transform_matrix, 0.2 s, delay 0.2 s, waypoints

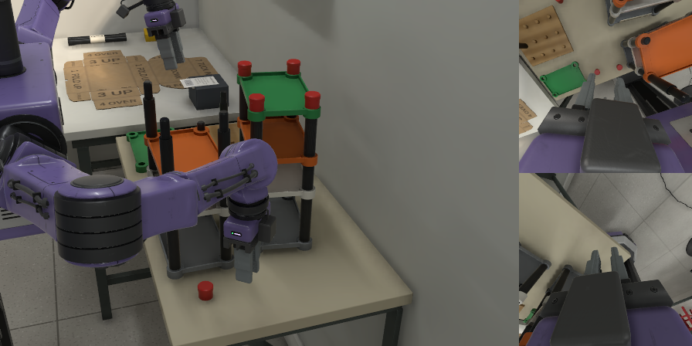R 401 -300 151, 0 0 -100, -64 -77 0, 22. L 398 244 356, 17 -12 -98, -55 -84 1, 38. Base. Camera 137 -1114 821, 29 83 -49, 95 -32 1
right matrix: 0.766 -0.643 0.000 0.401 -0.643 -0.766 -0.001 -0.300 0.000 0.001 -1.000 0.151; gripper: 0.022
left matrix: 0.820 -0.547 0.168 0.398 -0.534 -0.837 -0.123 0.244 0.208 0.011 -0.978 0.356; gripper: 0.038
base: 0.000 0.000 0.000

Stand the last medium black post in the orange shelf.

right matrix: 0.762 -0.647 0.005 0.401 -0.647 -0.762 0.002 -0.300 0.002 -0.005 -1.000 0.151
left matrix: 0.901 -0.388 0.193 0.454 -0.380 -0.921 -0.081 0.332 0.210 0.000 -0.978 0.312
